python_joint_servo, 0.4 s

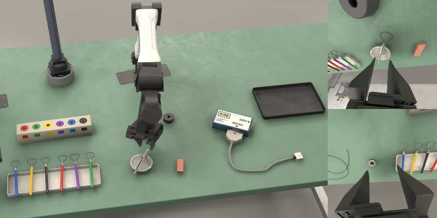R joints 0 24 76 80 90 1, 396 -296 118, 0 1 -100, 0 100 1, 75. L joints 14 22 90 49 81 -23, 457 193 71, 29 -23 -93, 62 78 0, 36. Camera 1526 -138 1371, -66 24 -71, 31 95 3
right.servo_j([0.006, 0.420, 1.325, 1.394, 1.564, 0.010])
right.gripper.move(0.075)
left.servo_j([0.240, 0.377, 1.574, 0.848, 1.414, -0.403])
left.gripper.move(0.036)

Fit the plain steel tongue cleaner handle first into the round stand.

left.servo_j([0.247, 0.368, 1.615, 0.786, 1.401, -0.441])
